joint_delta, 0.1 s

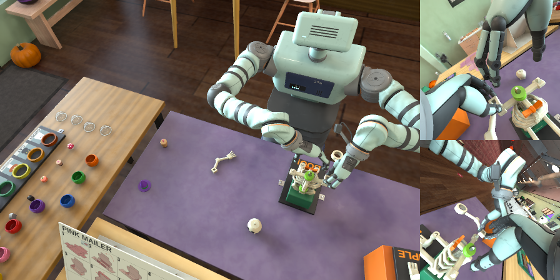R joints 109 36 -54 77 134 -80 -2, 540 88 279, 0 19 -98, -2 98 19, 73, tips 12 -3 105, 18 83 105, 4 82 105. L joints 88 73 -42 119 105 -98 101, 545 157 234, -1 -27 -96, -100 1 1, 14, tips 13 -25 106, 19 -52 104, 3 -52 105. Torso joints 128. Base. Camera 1065 35 1098, -49 -28 -82, -40 91 -7

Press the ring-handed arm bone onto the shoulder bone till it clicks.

R497498499501496503499499t500501500i500500500m500500500 L503499497497506496501486t502476491i499514494m500508497 B500500500
